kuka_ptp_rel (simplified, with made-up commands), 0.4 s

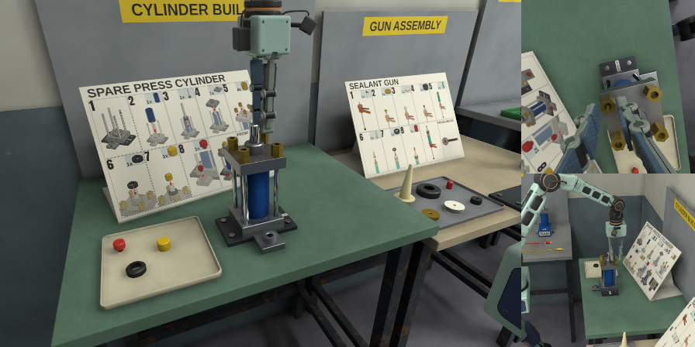R joints -29 33 -14 89 9 59 -75, 538 178 218, 0 1 -100, -100 5 0, 25. Torso joints 387. Base. Camera -9 458 400, 80 -40 -44, -45 -89 -1

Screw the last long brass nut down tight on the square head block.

PTP_REL {A1 5.25, A2 0.54, A3 7.28, A4 0.41, A5 -4.33, A6 -1.51, A7 -26.81}
